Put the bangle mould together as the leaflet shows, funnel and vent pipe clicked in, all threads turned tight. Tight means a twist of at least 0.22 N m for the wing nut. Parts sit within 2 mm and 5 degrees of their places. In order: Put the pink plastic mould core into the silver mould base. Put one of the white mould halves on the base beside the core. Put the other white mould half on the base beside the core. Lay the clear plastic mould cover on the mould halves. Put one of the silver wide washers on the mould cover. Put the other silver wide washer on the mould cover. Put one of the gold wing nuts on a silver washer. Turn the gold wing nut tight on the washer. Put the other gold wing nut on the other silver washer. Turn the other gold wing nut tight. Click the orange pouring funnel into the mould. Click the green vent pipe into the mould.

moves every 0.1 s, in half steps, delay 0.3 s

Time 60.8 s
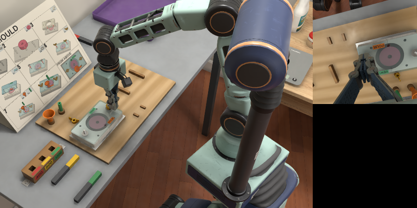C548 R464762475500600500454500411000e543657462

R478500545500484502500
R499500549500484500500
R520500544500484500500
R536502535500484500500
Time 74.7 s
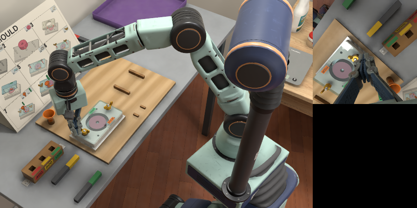C548 R438762453500600500412500452000e522666459

R549502497500484500500
R540500471502484500500
R528500456500484498500
R505500450500484498500
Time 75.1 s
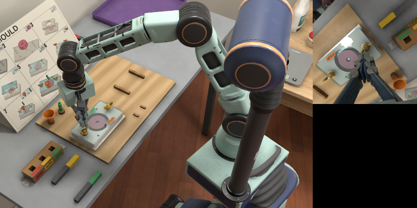C548 R444762459500600499418500443000e528663460

R482500454500484498500
R464502465500484500500
R453502477498482500500
R452500506498484500500
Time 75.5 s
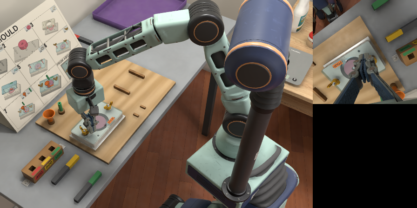C548 R449762450500600501427500432000e531661457

R459500527498484500500e467520523
R474500542500484502500e485512526
R493502550500484502500
R517500544500484502500
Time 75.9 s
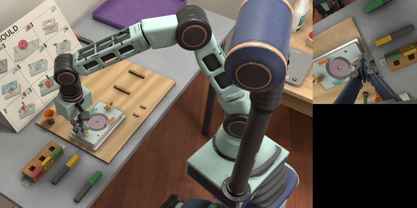C548 R441762447501600500435501424000e524664458

R534500539502484500500
R547502521502484500500
R550502495500484500500
R541500473500484498500
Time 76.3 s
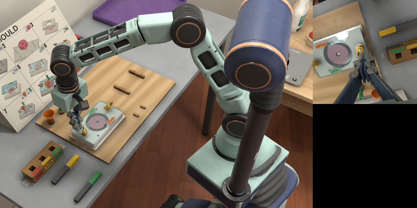C548 R440762457500600500446500416000e525664463

R529500461500484498500
R505500452500484500500
R486500453500484500500
R467500459498482498500
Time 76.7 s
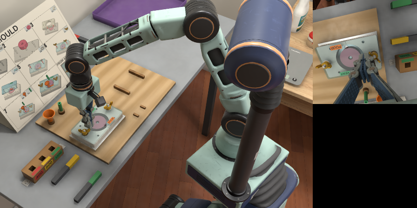C548 R449763456500600500455500411000e531661462

R455500480500484500500
R452502506500484500500
R455500524500484502500
R470502541500484502500
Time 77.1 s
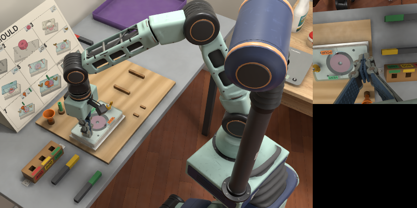C548 R447762447500600500466500406000e528662460

R493502550500484502500
R514500547500484500500
R531500542500484500500
R546500516500484500500
